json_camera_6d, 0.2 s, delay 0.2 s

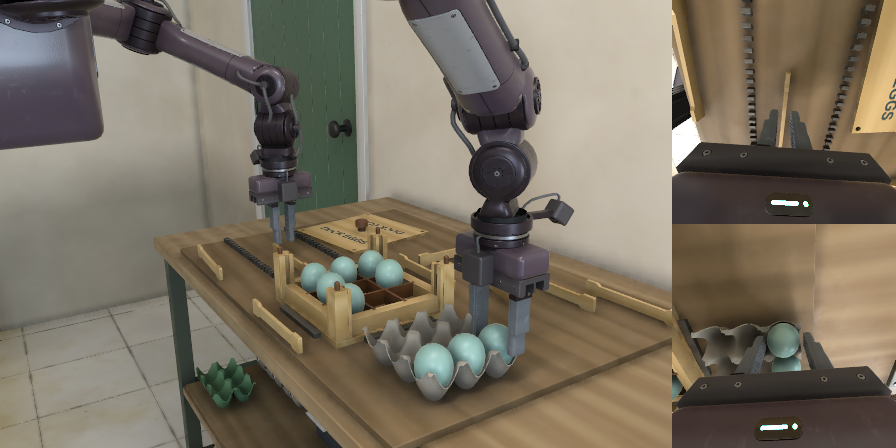R 197 136 760, 4 96 28, 49 22 -84, 52. L -101 23 1202, 4 96 28, 88 -16 45, 16. Base. Camera 416, -3 -96 -28
{"right": {"position": [0.197, 0.136, 0.760], "rotation": [0.871, -0.167, 0.463, 0.491, 0.224, -0.842], "gripper": 0.052}, "left": {"position": [-0.101, 0.023, 1.202], "rotation": [-0.475, -0.228, 0.850, 0.879, -0.164, 0.447], "gripper": 0.016}, "base": [0.000, 0.000, 0.000]}

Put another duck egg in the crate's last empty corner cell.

{"right": {"position": [0.197, 0.138, 0.760], "rotation": [0.871, -0.168, 0.462, 0.490, 0.223, -0.843], "gripper": 0.038}, "left": {"position": [-0.102, 0.023, 1.202], "rotation": [-0.475, -0.228, 0.850, 0.879, -0.164, 0.447], "gripper": 0.016}, "base": [0.000, 0.000, 0.000]}
